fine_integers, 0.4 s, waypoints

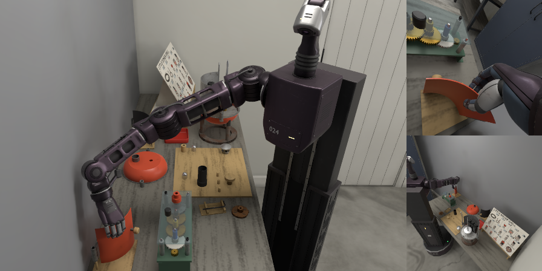R 563 -293 150, -2 -18 -98, 10 98 -18, 22, tips 13 22 105, 18 57 105, 4 57 105, -10 57 102, -23 58 92. Base. Camera 977 425 983, -64 -56 -52, -67 74 3
56322,-29287,14954,-1517,-31158,2778,2191,1262,2210,10460,1797,5662,10528,360,5661,10525,-1019,5699,10187,-2282,5841,9215,0,0,0

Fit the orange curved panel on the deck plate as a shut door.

56297,-29306,14932,-1515,-31161,2778,1111,1262,2810,10460,1797,5162,10528,360,5161,10525,-1019,5299,10187,-2282,5341,9215,2,3,4
